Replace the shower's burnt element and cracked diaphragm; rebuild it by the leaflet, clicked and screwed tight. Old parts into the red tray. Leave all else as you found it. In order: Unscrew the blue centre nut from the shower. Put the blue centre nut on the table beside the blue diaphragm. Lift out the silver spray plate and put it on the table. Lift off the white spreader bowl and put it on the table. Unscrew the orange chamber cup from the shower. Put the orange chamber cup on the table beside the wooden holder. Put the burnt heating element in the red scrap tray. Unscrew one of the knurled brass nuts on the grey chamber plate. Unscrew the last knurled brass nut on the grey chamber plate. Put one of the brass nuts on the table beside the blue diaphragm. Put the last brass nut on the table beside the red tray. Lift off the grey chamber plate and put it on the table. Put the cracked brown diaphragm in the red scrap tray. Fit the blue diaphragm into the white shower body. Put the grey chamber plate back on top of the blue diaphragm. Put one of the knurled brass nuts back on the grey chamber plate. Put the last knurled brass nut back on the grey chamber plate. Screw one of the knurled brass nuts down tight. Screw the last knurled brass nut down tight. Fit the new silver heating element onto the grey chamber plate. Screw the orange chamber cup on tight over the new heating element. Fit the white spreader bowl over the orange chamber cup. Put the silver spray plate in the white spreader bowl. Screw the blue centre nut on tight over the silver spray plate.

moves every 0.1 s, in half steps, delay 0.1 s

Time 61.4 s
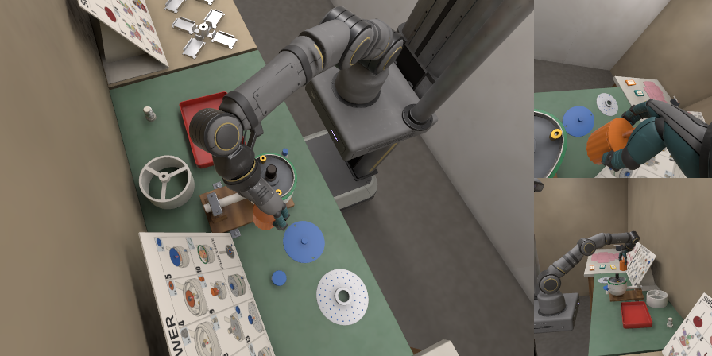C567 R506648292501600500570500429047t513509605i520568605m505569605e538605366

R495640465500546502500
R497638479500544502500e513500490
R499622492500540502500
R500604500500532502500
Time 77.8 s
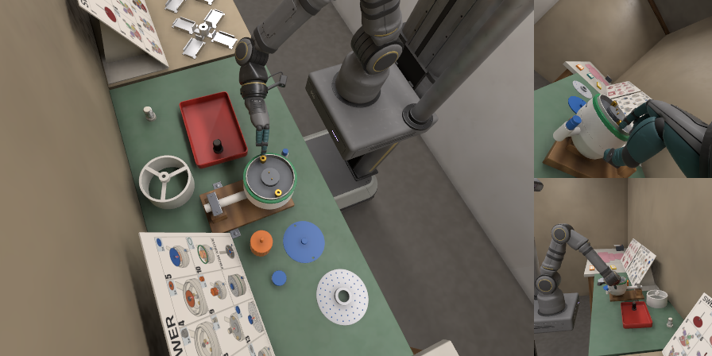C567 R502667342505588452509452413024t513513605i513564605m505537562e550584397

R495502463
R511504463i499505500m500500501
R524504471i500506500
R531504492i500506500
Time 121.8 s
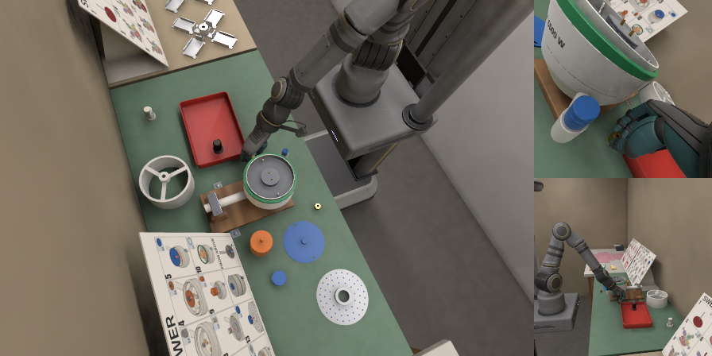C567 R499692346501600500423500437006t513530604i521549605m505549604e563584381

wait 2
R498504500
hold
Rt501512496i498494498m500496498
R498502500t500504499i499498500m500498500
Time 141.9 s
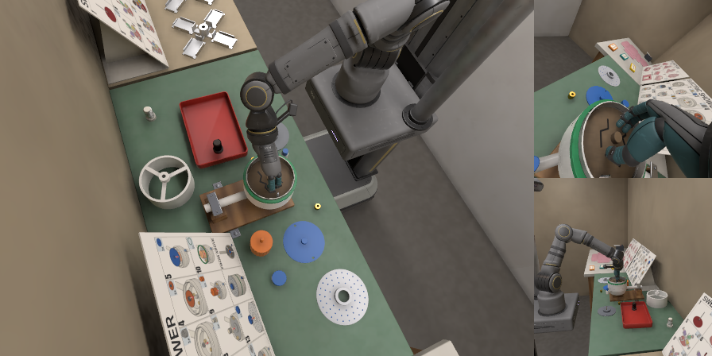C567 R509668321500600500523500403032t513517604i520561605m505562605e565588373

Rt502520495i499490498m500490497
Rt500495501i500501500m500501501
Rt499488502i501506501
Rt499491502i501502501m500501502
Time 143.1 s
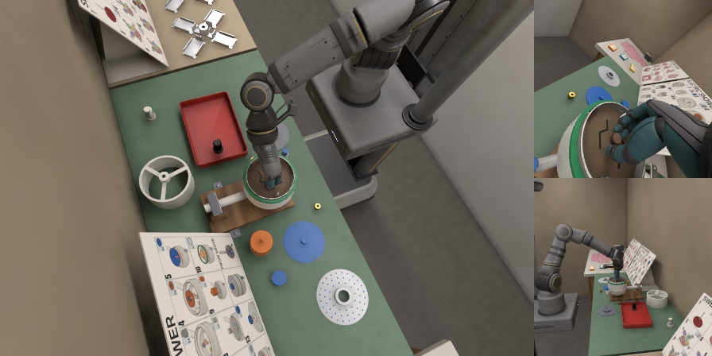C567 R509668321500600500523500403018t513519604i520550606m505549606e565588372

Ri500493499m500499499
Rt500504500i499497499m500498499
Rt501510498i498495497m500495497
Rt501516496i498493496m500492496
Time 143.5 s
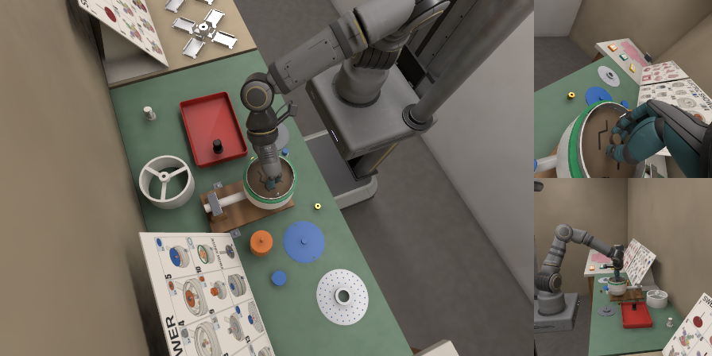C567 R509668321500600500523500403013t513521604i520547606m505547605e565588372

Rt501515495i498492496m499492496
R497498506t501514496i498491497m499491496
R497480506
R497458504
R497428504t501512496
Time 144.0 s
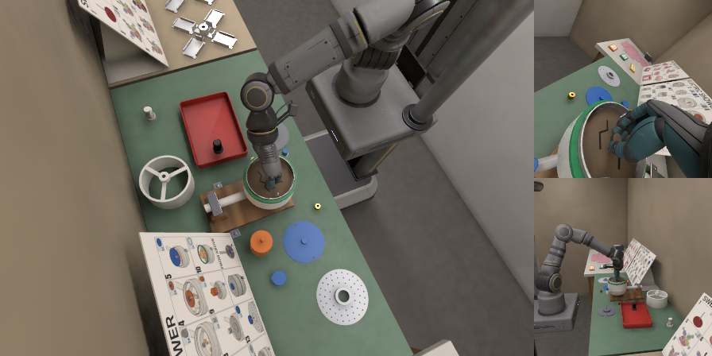C567 R509668321500600500523500403008t513525604i520546605m505547605e565587373

R495416509500502500500e514482532
R480426526500508500500
R466452546500516500500
R442482573500524500500
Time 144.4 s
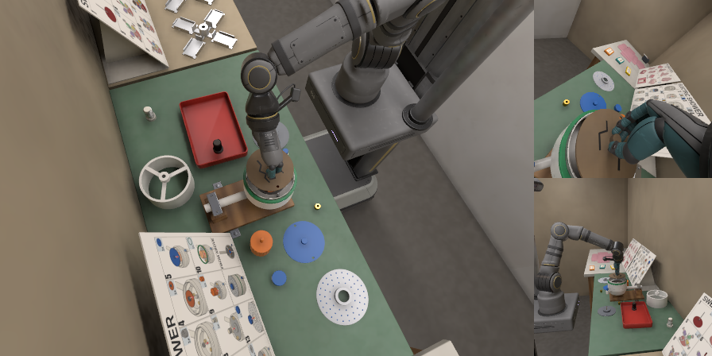C567 R508655323500600500522500402008t513524604i520545605m505546605e567584378

R427506595500532500500
R417524606500536498500e474506499
R415536610500536498500e468512486
R415544608500536500500e459520474
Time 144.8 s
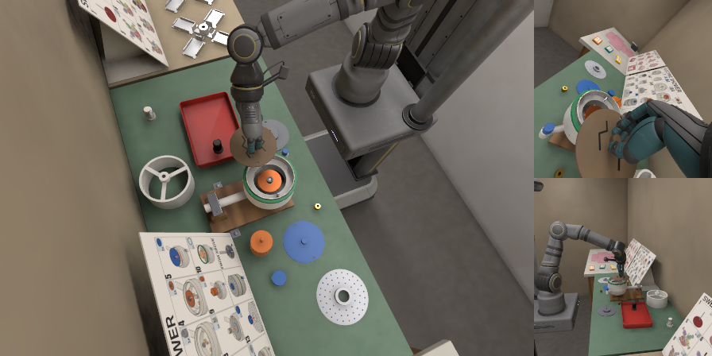C567 R496654338500600500504500400008t513524604i520545605m505545605e564583382

R417550608502536500500e449524475
R419556606502536500500e441528476
R419560606502536500500e430534478
R422566602500534502500e425540484
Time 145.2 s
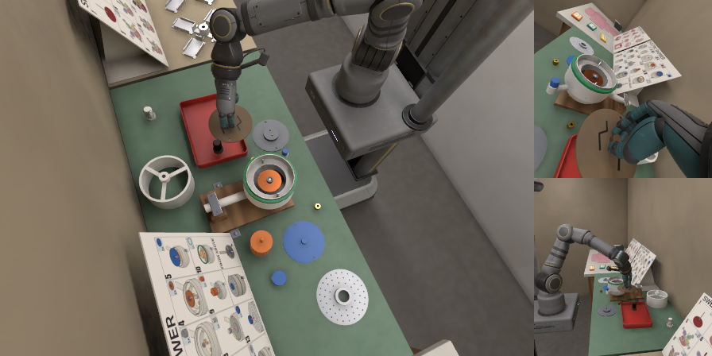C567 R481663357501600500482500402008t513524604i520545605m505545605e555588377

R424570597500532502500e423546490
R437572580500528502500
R451570562500522500500
R471562536
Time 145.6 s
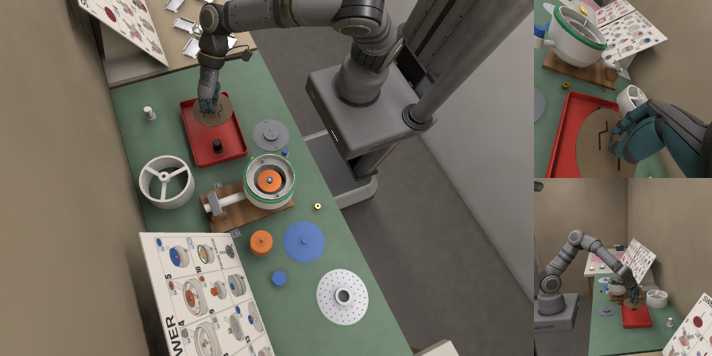C567 R468675374501600500462500407008t513524604i520545605m505545605e541596375

R488552516502506500500
R497532504502502502500
hold
hold
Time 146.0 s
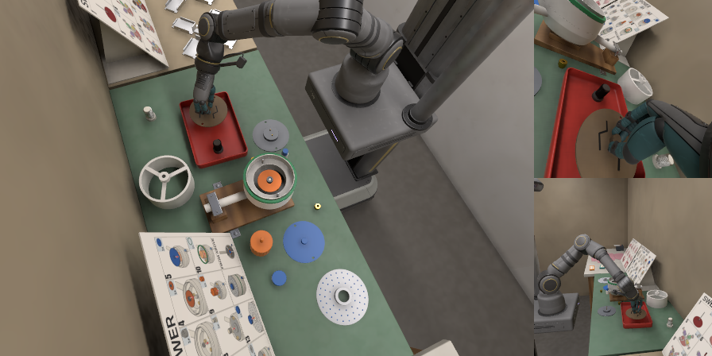C567 R464685379501600500457500410008t513524604i520545605m505545605e535601375

hold
hold
hold
R498522498498500502500
R497544496496500501500
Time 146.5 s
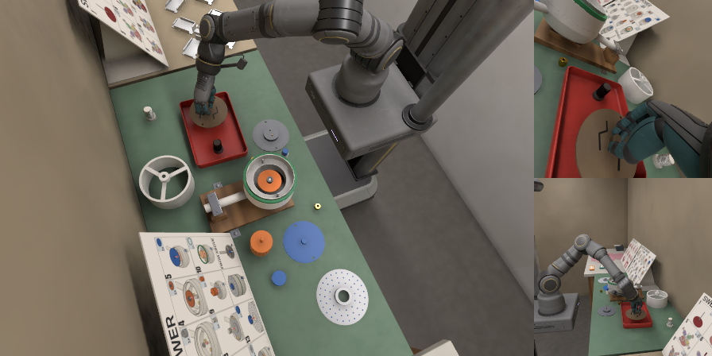C567 R464686379500600500457500410008t513524604i520545605m505545605e535600375

R497556496496500501500e475530493
R498548498
R500530500
hold
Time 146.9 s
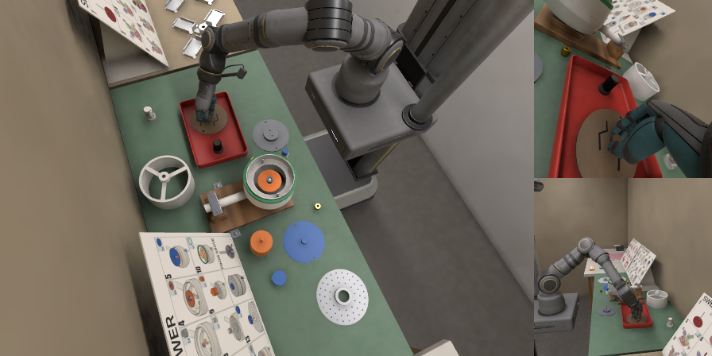C567 R464695378499600498457498410008t513524604i520545605m505545605e531605374

hold
Rt501511497i499495498m499494497
R500500502t500504499i500498499m500498499
Rt500499500i500501500m500501500
Rt500498500i500501500m500501500
R500500500t500498500i499502500m500502500
Rt500498500i500502500m500502500
Rt500494500i500508500m500508500
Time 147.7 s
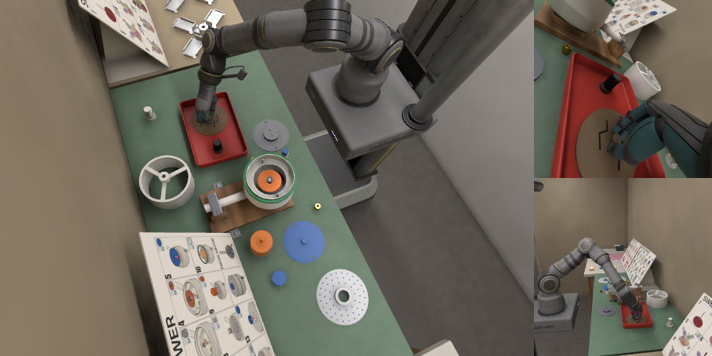C567 R464695378499600498457498410013t513522604i520547605m505548605e531605374

R500496500t500490501i501516500m500513500
R500480500t500489501i500515500
R500458500t500493501i500507500
R500428500t500501500
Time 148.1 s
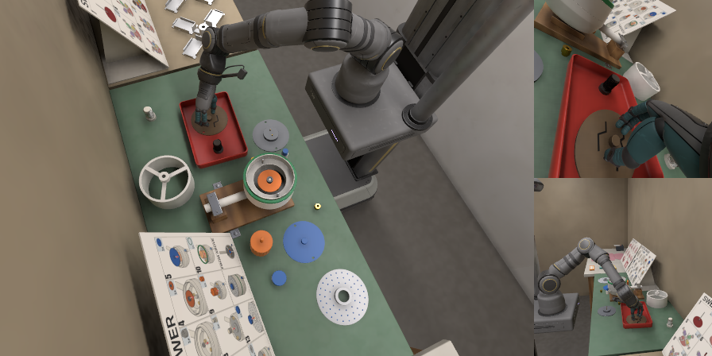C567 R464693378499600498457498410036t513512605i520562605m505560605e531605374

R503408492t500505500
R519402466t500506500i500499500e563450500
R535408434e580448493
R551418404500502500500e596448493
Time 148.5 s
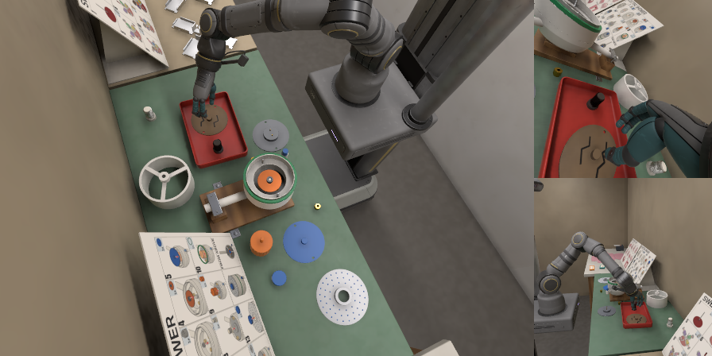C567 R466678375499600498457498410032t513516605i520561605m505561605e538597376

R561426389
R569436380500502498500
R573442377e590462520
R575450375500502498500e582472521
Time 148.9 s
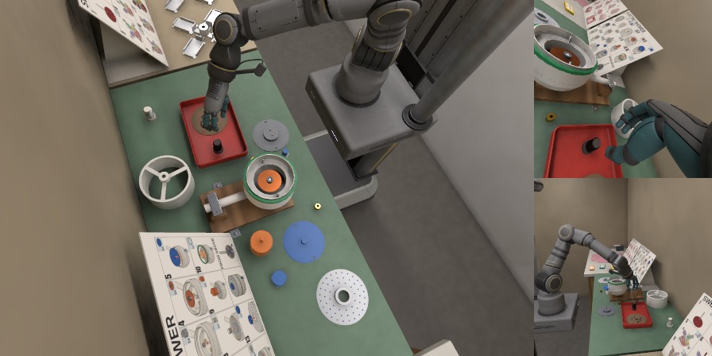C567 R477665355499600499455498410031t513518605i520561605m505561605e556588376

R581456376e574480518
R585462376e567488515
R591470377500500498500e564496503
R595478380e562504490
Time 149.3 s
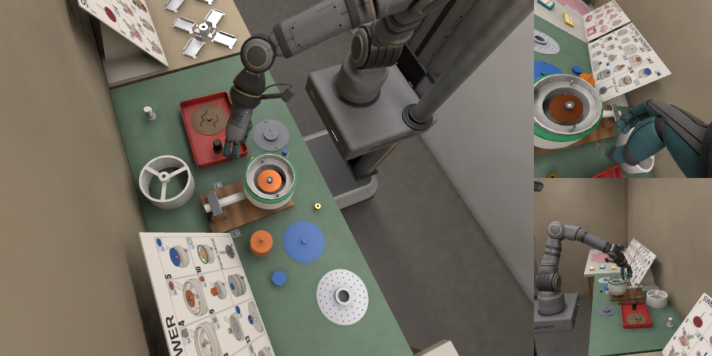C567 R492657332499600499454499411031t513518605i520561605m505561605e570584380

R601488382500502498500e565512479
R604502387e565518470
R606518389500502500500e563526464
R603540397e558532461
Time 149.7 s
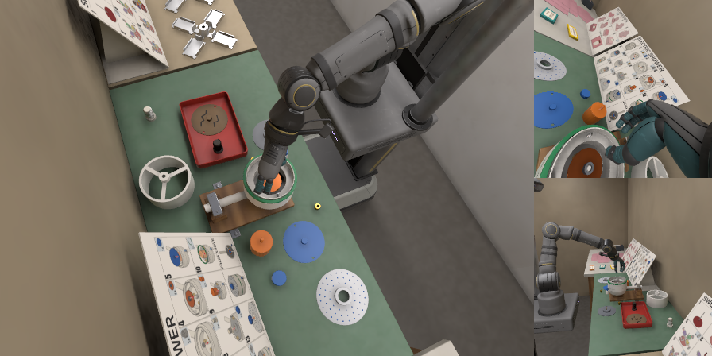C567 R510655311500600500453500411031t513518605i520561605m505561605e582585376

R598562404e550538456
R585588421e536540454
R569608435
R548618456
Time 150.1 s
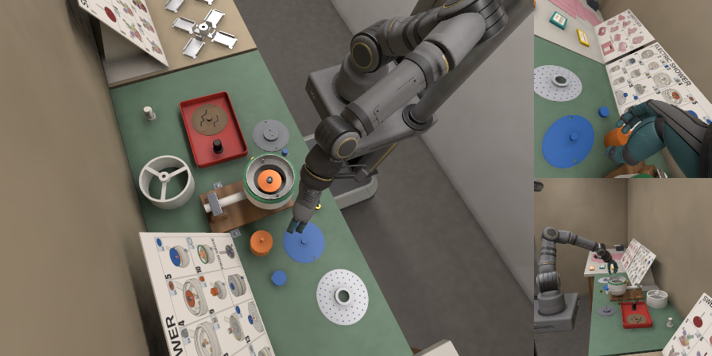C567 R527667294499600500453500412031t513518605i520561605m505561605e591592368

R528614473500502498500
R513594490e487526464
R504570497e488522472
R500540500
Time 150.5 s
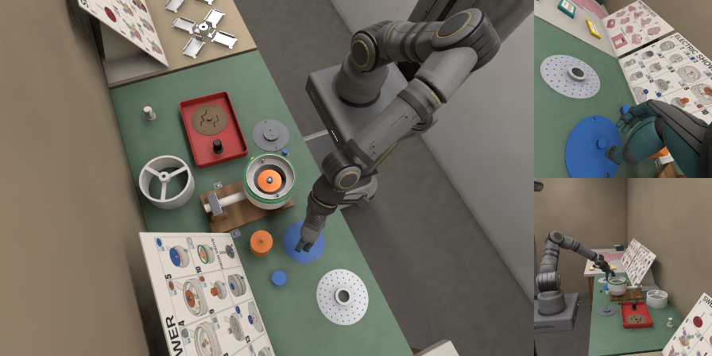C567 R533687289500600501452501412031t513518605i520561605m505561605e591598360

R498516502
hold
hold
R498512502
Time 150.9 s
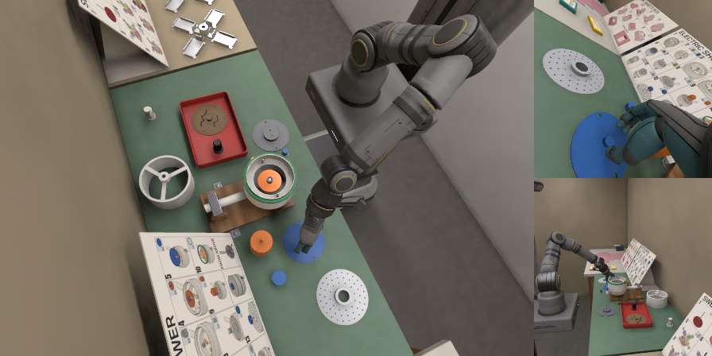C567 R533690289500600500452500412031t513518605i520561605m505561605e590600359

R498524502
R500532502
R500526500
R500516502
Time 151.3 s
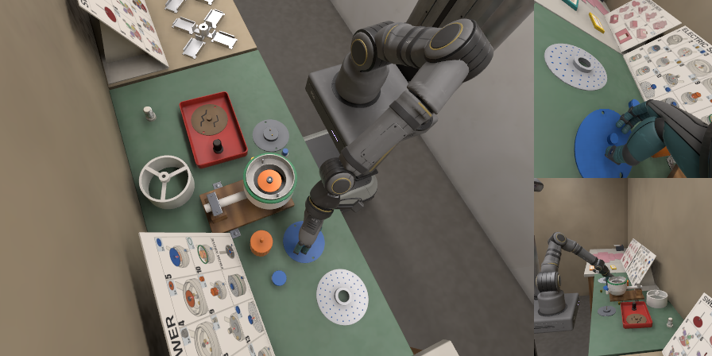C567 R533695289500600500452501412031t513518605i520561605m505561605e589601357

R498508502
R498502502
hold
hold
Rt500505500i500495500m500495500
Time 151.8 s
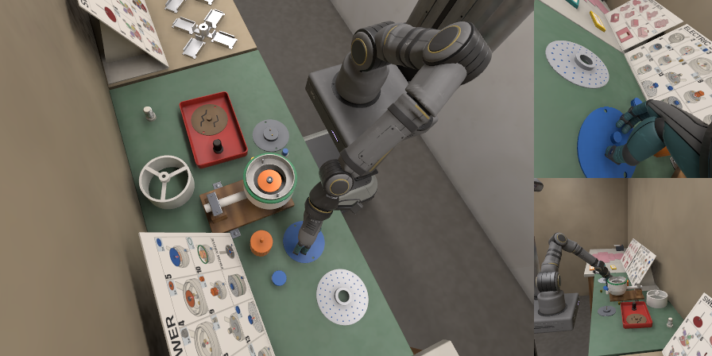C567 R533696289500600500452500412030t513518605i520561605m505561605e588602356

hold
R498498500t500505500i500495500m500495500
Rt500506500i500495500m500495500
Rt500506500i500495500m500495500
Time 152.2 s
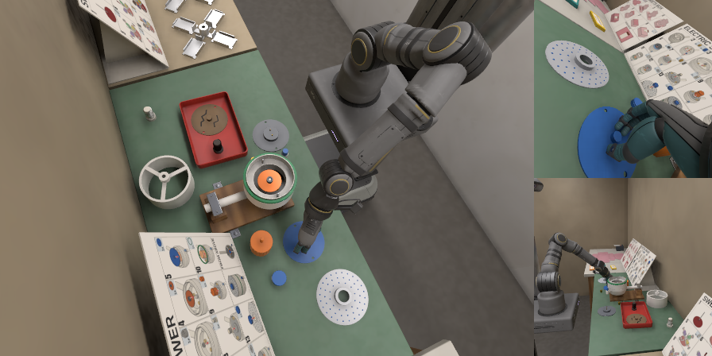C567 R533696289500600500452501412021t513522605i520555605m505556605e588602356

Rt500505500i500495500m500495500
R500500502t500506500i500494500m500495500
Rt500506500i500494500m500495500
Rt500502500i500498500m500499500
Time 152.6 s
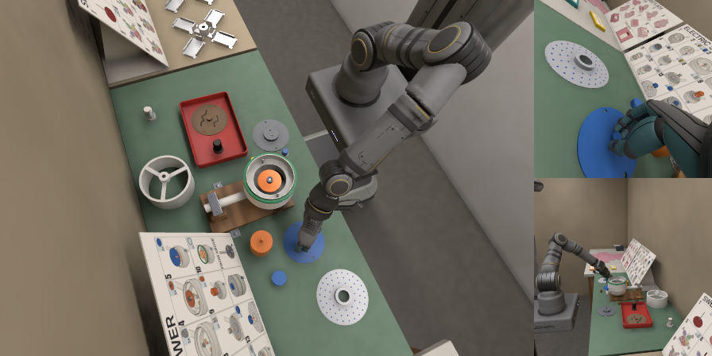C567 R533696289500600500452500412011t513527605i521550606m505550606e588602356

Rt500508497i499496498m500497498
Rt501514495i498494497m500495497
Rt502518493i498492496m500492496
R498490502
R498474502i498491497
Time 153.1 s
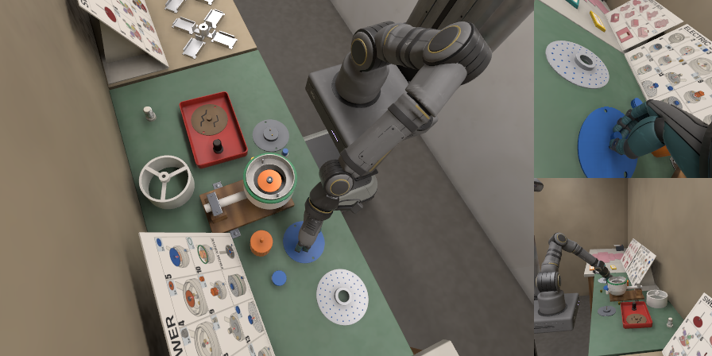C567 R533696289500600500452500412008t513529605i520549605m506550605e588602356

R498448502m499492496
R498420502e520474533
R495392505e527472540
R493372509e532472547
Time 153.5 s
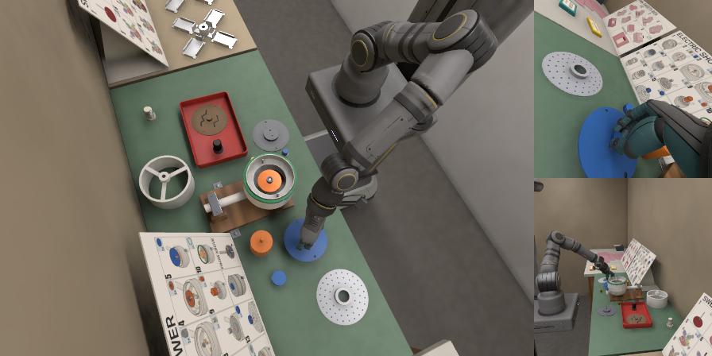C567 R533686289500600500452500412008t513529604i520549605m505549605e589598360

R488364516e526470548
R480362526500502500500e520472547
R470368540500504500500e510472546
R458376555500504500500e502472547
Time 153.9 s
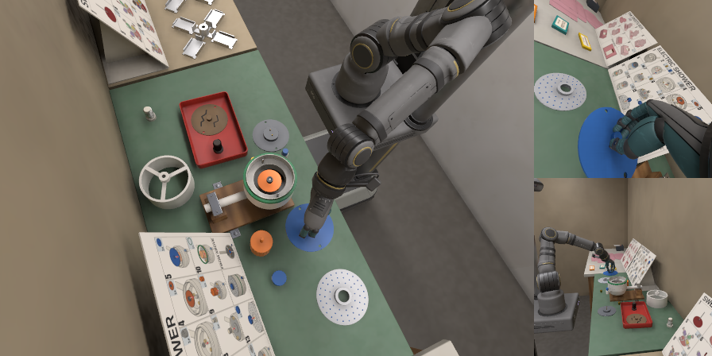C567 R531662292500600500452500412008t513529604i520549605m505549605e594593368

R444404573500506500500
R429438589500506500500
R424482599500508500500
R424522601500508500500
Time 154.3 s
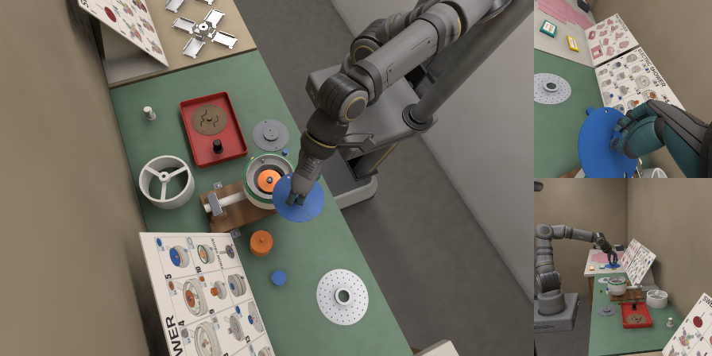C567 R521646306500600499449499414008t513529604i520549605m505549605e593588377

R434554588502506500500
R451570566502504500500
R468568540
R485554520500502500500e469496502
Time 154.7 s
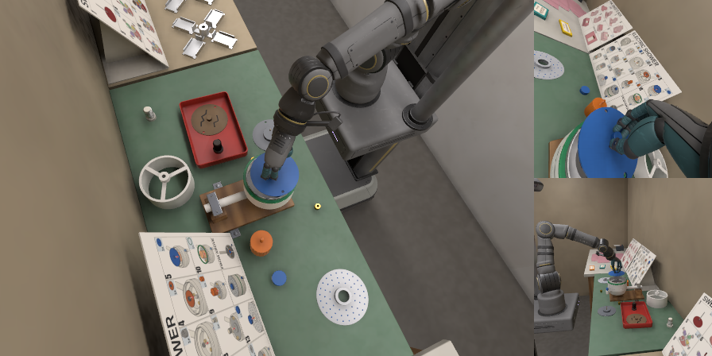C567 R510655320500600500446500416008t513529604i520549605m505549605e585583383

R493536507
hold
hold
hold
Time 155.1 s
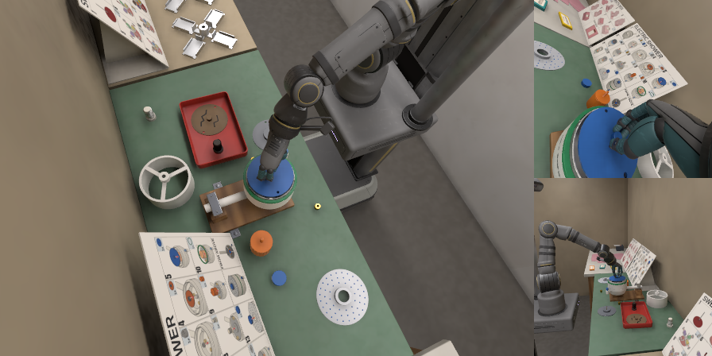C567 R509662322500600500445500416008t513529604i520549605m505549605e581582384

R500500502
R500502502500498502500
R500504502498498502500
R500506502498498502500t500516494
R500510502
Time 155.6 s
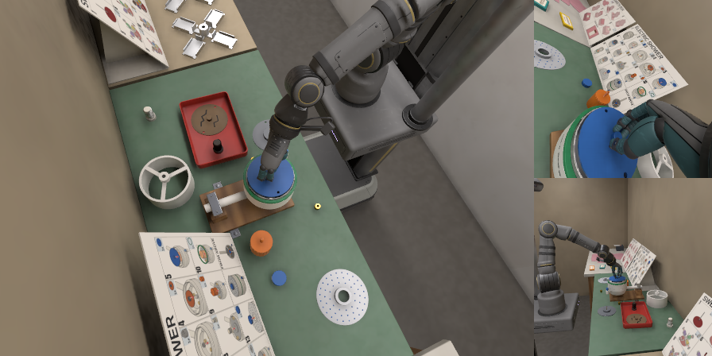C567 R509662322499600499446499416008t513529604i520549605m505549605e580582384

R500510502
R498510502
R498510502
R498512502
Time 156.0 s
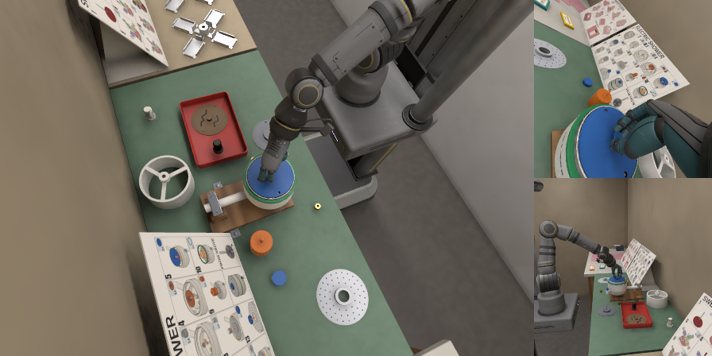C567 R509664322499600499446498416008t512529604i520549605m505550605e579582385

R498514502
R500516500
R500516500
R498494500500500500500
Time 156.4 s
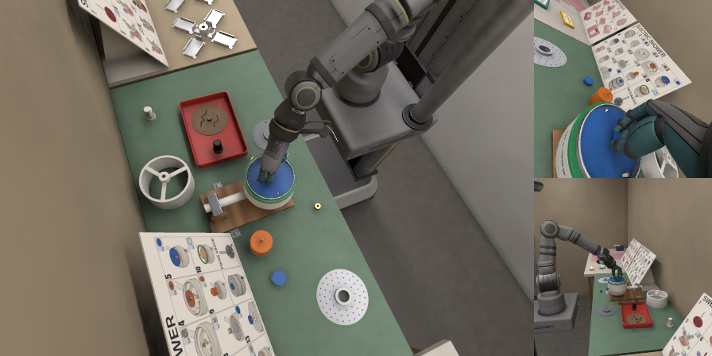C567 R509666322499600498446498416008t512528604i520549605m505549605e577582385

hold
hold
hold
hold
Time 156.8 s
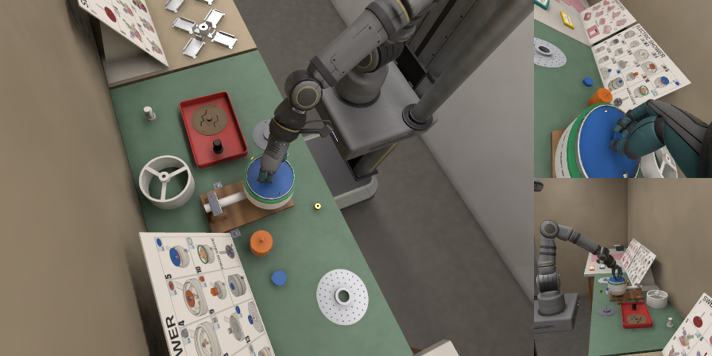C567 R509665322499600498446498416008t512528604i520549605m505549605e578582385

hold
R500502502t502517494
R500506502
R500510502
R498512502500498498500
